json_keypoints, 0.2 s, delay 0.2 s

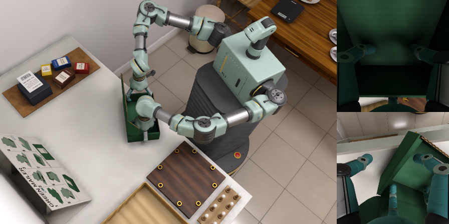R 489 -212 65, 1 2 -100, 35 94 2, 90, tips 0 -53 147, 46 26 147, -46 27 147. L 554 -27 18, 2 5 -100, -98 -18 -3, 76, tips 0 45 146, 39 -24 145, -41 -23 147. Base. Camera 953 569 1489, -33 -38 -86, -86 50 11
{"right": {"points": [487.7, -214.1, 184.6, 469.2, -263.3, 63.5, 507.9, -160.3, 65.7], "thumb": [0.0, -52.9, 146.8], "index": [45.9, 26.5, 146.7], "middle": [-45.9, 26.8, 147.0]}, "left": {"points": [551.5, -33.8, 137.5, 506.7, -36.0, 16.3, 601.1, -18.5, 19.1], "thumb": [0.0, 44.7, 145.8], "index": [39.0, -24.1, 145.1], "middle": [-41.2, -23.5, 146.8]}, "base": [0.0, 0.0, 0.000]}

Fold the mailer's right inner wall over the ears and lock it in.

{"right": {"points": [483.9, -227.8, 214.0, 464.1, -279.4, 94.2, 502.8, -176.5, 93.9], "thumb": [0.0, -52.8, 146.9], "index": [45.8, 26.4, 146.7], "middle": [-45.9, 26.9, 147.0]}, "left": {"points": [549.5, -34.4, 124.0, 505.5, -33.7, 2.5, 600.2, -16.8, 6.4], "thumb": [0.0, 44.9, 146.5], "index": [42.1, -24.4, 146.3], "middle": [-38.1, -21.7, 146.7]}, "base": [0.0, 0.1, 0.000]}
